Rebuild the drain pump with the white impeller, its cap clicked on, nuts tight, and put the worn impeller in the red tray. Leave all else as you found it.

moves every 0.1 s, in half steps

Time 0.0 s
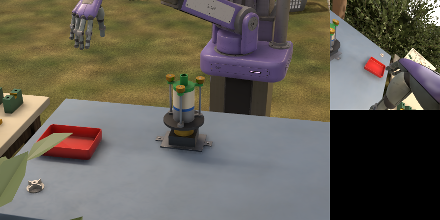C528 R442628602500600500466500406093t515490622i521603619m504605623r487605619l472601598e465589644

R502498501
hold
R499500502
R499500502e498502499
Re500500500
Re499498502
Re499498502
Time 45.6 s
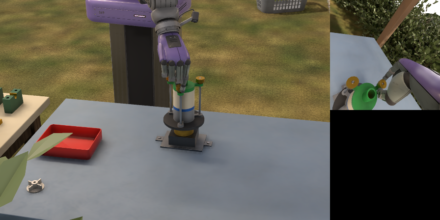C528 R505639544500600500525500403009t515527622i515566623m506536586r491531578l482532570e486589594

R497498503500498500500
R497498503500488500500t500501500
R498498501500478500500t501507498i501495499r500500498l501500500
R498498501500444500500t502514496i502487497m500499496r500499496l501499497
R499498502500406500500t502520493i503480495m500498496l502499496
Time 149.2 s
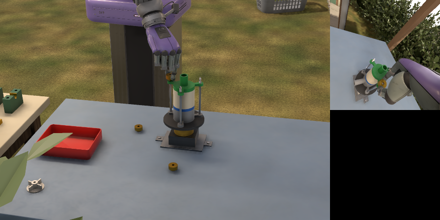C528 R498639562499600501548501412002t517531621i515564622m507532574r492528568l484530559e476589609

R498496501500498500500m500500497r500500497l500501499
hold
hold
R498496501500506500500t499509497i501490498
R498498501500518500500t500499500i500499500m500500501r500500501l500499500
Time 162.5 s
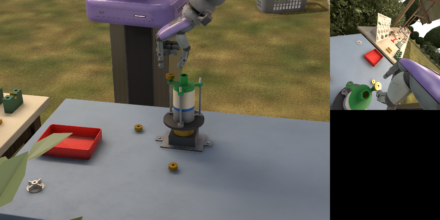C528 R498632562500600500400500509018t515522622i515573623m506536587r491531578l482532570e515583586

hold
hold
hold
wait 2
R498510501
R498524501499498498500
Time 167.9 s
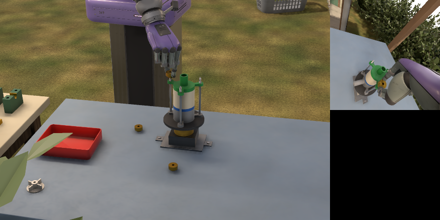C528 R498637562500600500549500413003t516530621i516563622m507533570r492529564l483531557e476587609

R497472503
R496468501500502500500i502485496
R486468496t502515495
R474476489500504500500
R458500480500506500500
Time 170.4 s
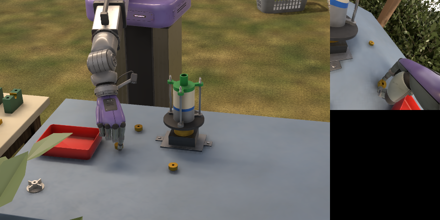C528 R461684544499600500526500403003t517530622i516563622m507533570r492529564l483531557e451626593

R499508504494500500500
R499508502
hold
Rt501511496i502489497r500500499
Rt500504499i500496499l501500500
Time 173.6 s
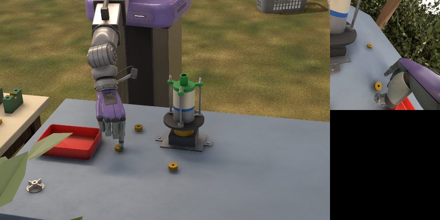C528 R461679544499600498526498403043t514510624i516587623m505548606r491532578l481532570e451623595

Rt500476499i506521496m501559525
Ri506512497m502546510
Rm502525500
Rt500498499i502501500
Ri501501500
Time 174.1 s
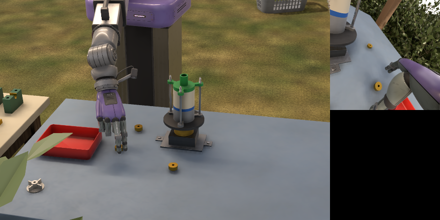C528 R461679544499600498526498403093t515491622i523603619m507605623r491532578l481532570e451623595

R499484502500504500500t500503499i501497501m500496500
R499462502500514500500t500506500i500494502m500492500
R503434503500524500500t500509500i500491503m500489500
R511408505500534500500t500511500i500491502m500489500
R521396508500540500500t500511500i500490502m500489500
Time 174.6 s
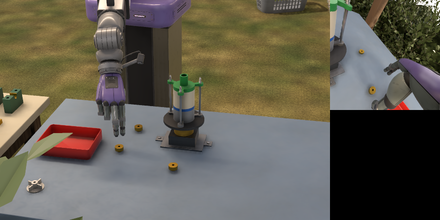C528 R463665544499600498507498400076t515501622i524593622m507592623r491532578l481532570e456613597

R531390508500542500500t500511500i500490501m500489500
R542394511500542500500t500510500i500490501m500488500
R554400515500544500500t500508500i500490500m500488500
R566408518502544499500t500506500i500489500m500489500
R578416519502544499500t500505500i500490500m500495500
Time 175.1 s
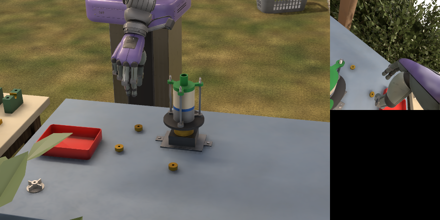C528 R476639547499600499469499405047t515515622i524577623m507575623r491532578l481532570e474591600

R585428521501542498500t500506500i500495500m500497500
R595440524500542500500t500507500i500497500
R599456525502542499500t500500499i500498500m500496500l501500500
R599472525502540499500t500497500i500499500m500499500
R584490521501534498500t500499500
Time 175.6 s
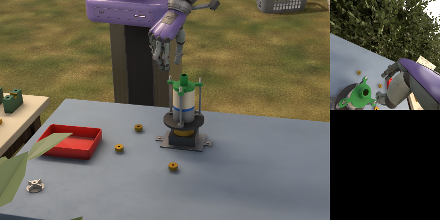C528 R501627553499600499437499423040t515518622i524572623m507572623r491532578l482532570e502580600

R562508517501526498500t500504500
R535514509502516499500t501507499i500497500m500497499r500499499l501500500
R514508504t500502500i500501500m500501500r501500500l501501501
Rt500502500i500499500m499500500
Rt500500501i500502500m500502500
Rm500501500
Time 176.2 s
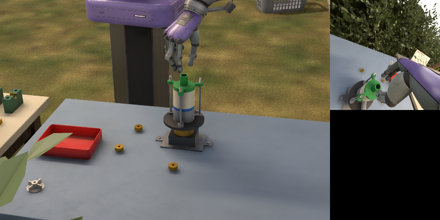C528 R507629555500600500429500429035t515522622i524573623m506573622r492532578l482533571e512581599

Ri500501500r499500499
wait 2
R499512502
R499528502
R499534502
R498532501
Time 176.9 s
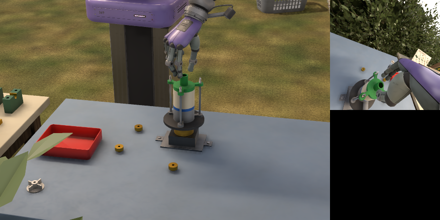C528 R507633555500600500430500429035t515522622i524573623m506573623r491532578l482533571e512585599

R498524501
R498516501
R499508502
hold
hold
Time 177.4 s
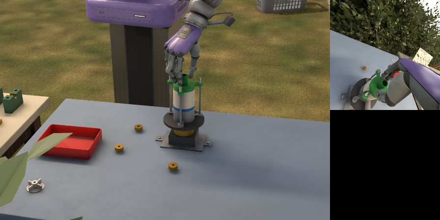C528 R508638555500600500430500429035t515522622i524573623m506573623r491532578l482533571e512588599

Rt500503499i500498500m500499500
Rt500506499i500495500m500496500
Ri500495500
Rt500504500i500495500m500496500
Rt500503500i500495500m500496500
Rt500503501i500495500m500496501
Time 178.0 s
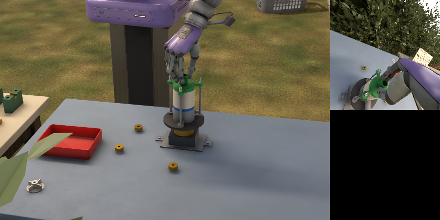C528 R508638555500600500430500429022t515529622i524565623m506567623r491532578l482533571e512588599

Rt500503500i500494499m500496500
Rt500504500i500495499m500495500
R498498501t499505500i500496499m500495500
Rt499500500i500502501m500497500
Rt500506498i499500500m500498499r500499499l500500499
Rt501512495i499497499m500496497r500499496l501499496
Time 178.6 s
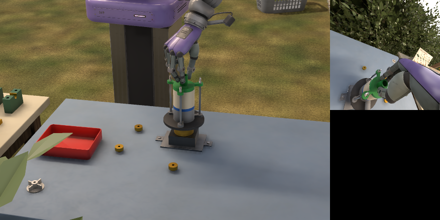C528 R507638555500600500430500429017t515530623i524562623m506563623r491532578l482532570e512588599

Rt501510497i499497500m500497498l502499496
Rt501507498m500496498r500499496l502499496
Rt500507498m500494498r500499496l502500496
Rt501509497i500496499r500499496l501499496
Rm499494498r500499496l501499496
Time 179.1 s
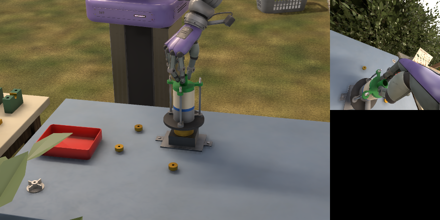C528 R507638555500600500430500429015t515532622i523562623m507563623r491530573l483531564e512588599

Rr500499496l501499496
R498492501r500499496l501500496
R498482501r500499496
R498474501r500499496
R499472502r500500496l500501498
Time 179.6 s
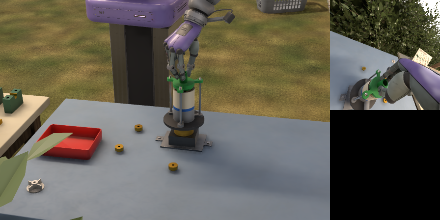C528 R507635555500600500430500429015t516533622i524561623m506563623r492528568l484530558e512586599

R499468502
R499460502
R502458494t500511496i499496499m500493497r500500497
R512462480t500512496i499495499m500492497
R526468459500498500500t500513496
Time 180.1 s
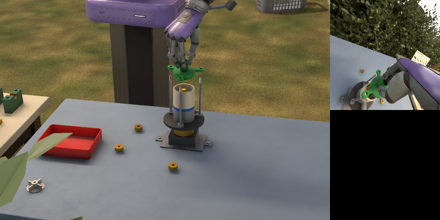C528 R508627553500600500430500429014t516533621i524561622m506563623r492529565l483531556e513578597

R543476439
R556486424500496500500
R564496416t500510496i499496499m500493497
R568514419498496499500t500511496i499495499m500492497
R567534427t501512495
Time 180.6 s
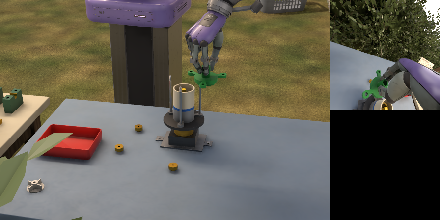C528 R523625534500600501431500427014t515533622i523561623m506563623r492529565l483531556e527576578

R561558442498496499500
R551578458
R538596475500496500500
R526604488
R518606496499496498500
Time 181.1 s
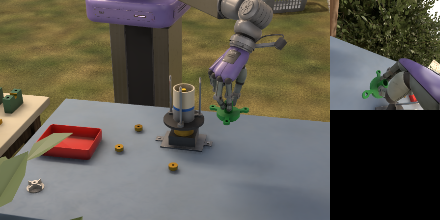C528 R535646523499600501433500425014t516533621i523561623m506563623r492529565l483531556e538595568

R512608501499496498500
R505604503
R503600503500496500500
R499584502
R499562502
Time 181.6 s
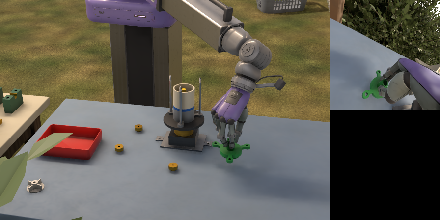C528 R538672523499600501436500423014t516533621i523561623m506563623r492529565l483531556e539618568

R497538503
hold
hold
R499496502
hold
hold
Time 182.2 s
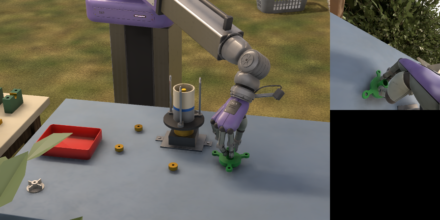C528 R538678524499600501436500423014t516533621i523561623m506563623r492529565l483531556e539622568

Rt500512496m500491496
hold
hold
R498502501496500501500
R499506502493500502500
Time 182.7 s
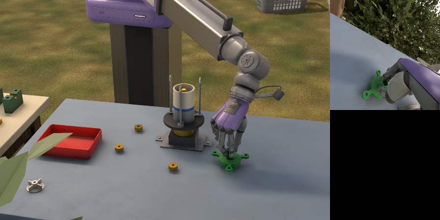C528 R537678523499600499436498423014t515533621i523560622m506563622r492529565l483531556e539623569

R499510502
R499508502496500501500
R498504501
R499500502t500509497i499497499m500494498
Rt500503499i500499500m500498499r500500499
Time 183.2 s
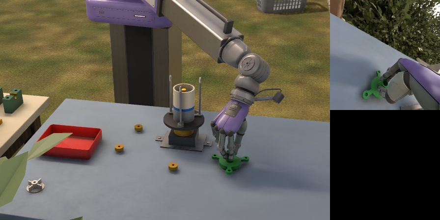C528 R538680523498600496436496423015t515532621i523561622m507563623r492529565l483531556e540625570

Rt500499500i500501500m500501500r500500501
Rr499500500
Rt500499500m500501500r500500499
Rt500499500i500501500r500500499
Rt500497500i500503500m500503500
Rt500493500i500509500m500506500r500500503l500499504
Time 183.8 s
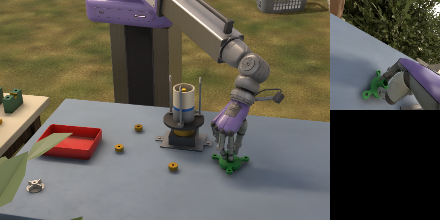C528 R538680523498600497436496423021t515529622i524564623m507566623r492529565l483531556e540625570

Rt500492500i500510500m500508500r500501505l499500505
Rm500505500r500501505l499500509
Rl500500505
Rt500499500r500501503l500501508
Rr500501503
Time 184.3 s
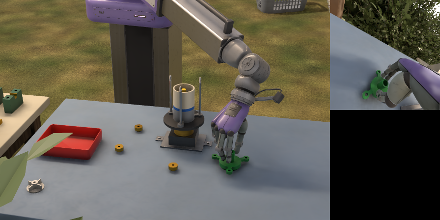C528 R538680523498600497436496423036t515522622i524573623m507572623r492530573l482531566e540625570

Rr499501503l500501506
Rr499501503l500501502
Rr499501503l500501502
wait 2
R498476501t500496500i500504500m500504500l501500501
R497450503t500493500i500507500m500508500
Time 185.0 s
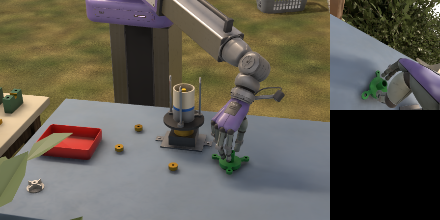C528 R537677523498600496436496423039t515520622i524575623m507575623r491532578l481532570e540624570

R492420508500502500500t500490500i500510500m500511500
R486406515502504501500t500489500i500511500m500511500
R475396524502504499500t500489500i500511500m500511500
R468398533502504499500
R460402541
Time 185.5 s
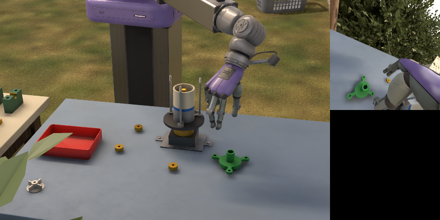C528 R532653529499600498434498425069t515506622i524590623m507590623r491532578l481532570e536604574

R454410548502504501500
R446416554502504501500
R440424560502504501500
R435434565502504499500
R432444569502504499500
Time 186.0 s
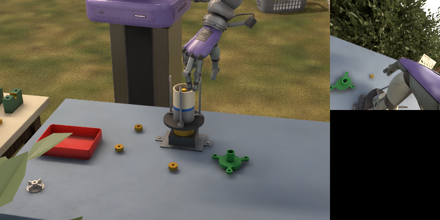C528 R519635542499600499432499427070t515505622i524590623m507591623r491532578l481532570e523586587

R435462563502504501500
R443482557
R458508540502502501500
R475528524
R489538509500502500500
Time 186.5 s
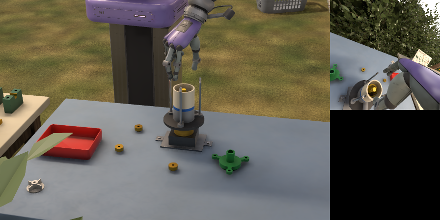C528 R507635554500600500430500429070t515505622i524590623m507591623r491532578l481532570e512584599

R497536503
R499524502
hold
R498500501
hold
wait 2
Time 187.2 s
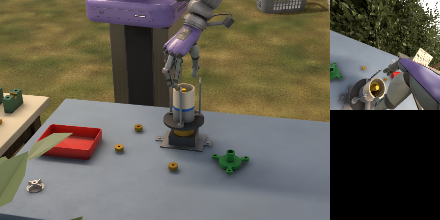C528 R507639554500600500430500429070t515505622i524590623m507591623r491532578l481532570e512589599

R499512502
R499524502
R498530501
R498526501
R498522501
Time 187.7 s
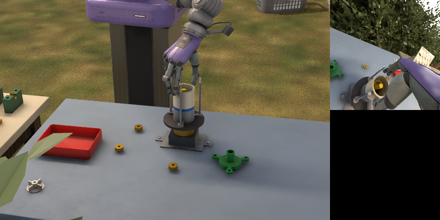C528 R507645554500600500430500429070t515505622i524590623m507591623r491532578l481532570e512594599

R499516502
hold
hold
R498498501t500501500i500499500m500498500
Rt500504500i500496500m500495500
Ri500495500
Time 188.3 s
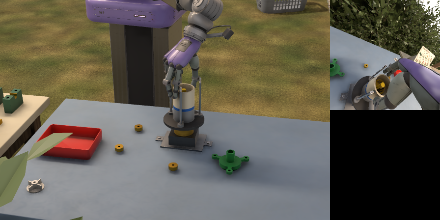C528 R507647554500600500430500429065t515507622i524588623m507588623r491532578l481532570e512596599

Rt500504500i500494500m500495500
Ri500493500m500495500
Rt500502500i500493500m500495500
Rt500502500i500493500m500495500
Rt500503500i500498500m500495500
Rt500499500m500495500
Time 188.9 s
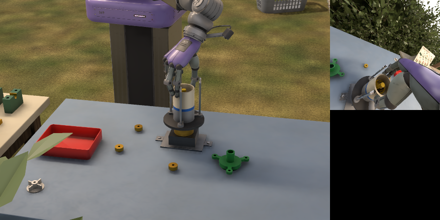C528 R507647554500600500430500429055t515510622i524579623m507580623r491532578l481532570e512596599

Rt500503500i500498500m500499500
Rt500509499i499494500m500496499r500499497l501500498
Rt500516498i499492500m500494499r501499496l502499496
Rt500516497i499491499m499492498
Rt500516497i499489499m499490498r500499496l502500496
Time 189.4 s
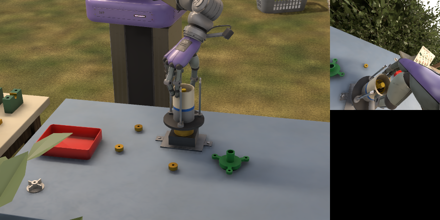C528 R507647554500600500430500429053t515512622i524579623m507580623r492531575l482531568e512596599

Rr500499496l502500496
Rm500490498r500499496
Rr500499496l501499496
hold
R498494501r500499496l500499496
R498484501r500499496l500500497
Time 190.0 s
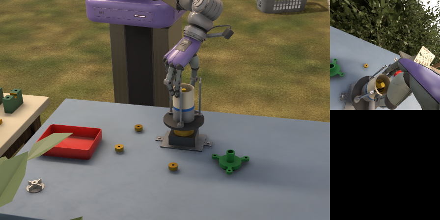C528 R507647554500600500430500429052t515512622i524579623m506580623r492529569l483530560e512595599

R499470502
R499454502r500500496
R499436502l500501499
R498416499
R497416497500502500500r500500497
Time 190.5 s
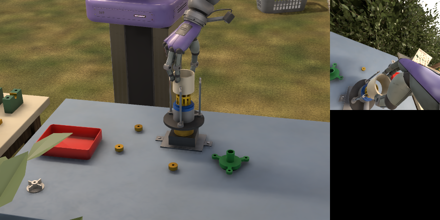C528 R507633554500600500430500429052t515512622i524579623m506580623r492529565l483531557e512584599

R495432495500504500500
R487454478500510500500
R476474452500518500500
R462490427500526500500
R447504413500532500500
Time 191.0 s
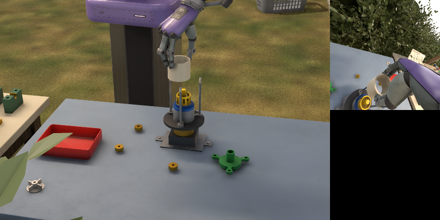C528 R502623545500600500421500438052t515512622i524579623m506580623r492529564l483531557e511575588

R437520412500536500500
R428534421499538502500
R425552434499538502500
R425566449498538501500
R431580463498538499500
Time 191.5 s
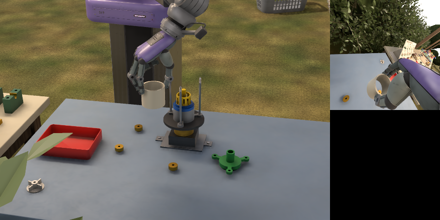C528 R485634526500600500406500467052t515512622i524579623m506580623r492529564l483531557e502584562

R440590478500536500500
R449598490500536500500
R459606499499538502500
R472604503499536502500
R482602504500534500500
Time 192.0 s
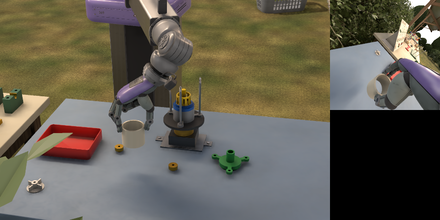C528 R473657522499600500400499497052t515512622i524579623m506580623r492529564l483531557e495607551

R491586504500528500500
R495566503500518500500
R497538503500508500500
R499516504
hold
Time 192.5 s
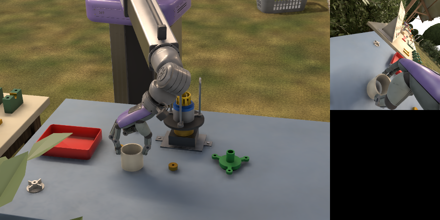C528 R472675523499600500401499514052t515512622i524579623m506580623r492529564l483531557e494621546

R499496502
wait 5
R499496502
hold
hold
hold
R499502504
R499506504499500498500
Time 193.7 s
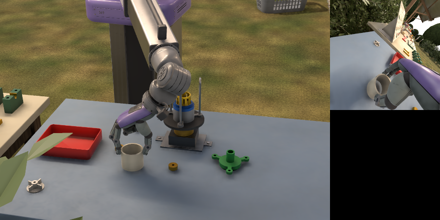C528 R472675523499600500401499514052t515512622i524579623m506580623r492529564l483531557e494621547

R499508502
R498508501
hold
Rt499512498i499492500m501493499
R499498502t500504500i500497500m500498500r500500499
